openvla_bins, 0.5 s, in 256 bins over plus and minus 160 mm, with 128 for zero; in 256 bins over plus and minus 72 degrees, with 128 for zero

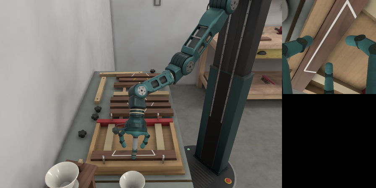R -32 231 903, -10 89 44, -4 -44 90, 71, tips 0 -43 152, 38 22 152, -38 22 152. Base. Camera 739, -1 -86 -52

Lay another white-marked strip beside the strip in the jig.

131 94 173 120 55 143 95 128 130 128 126 127 128 130 127 128 128 128 128
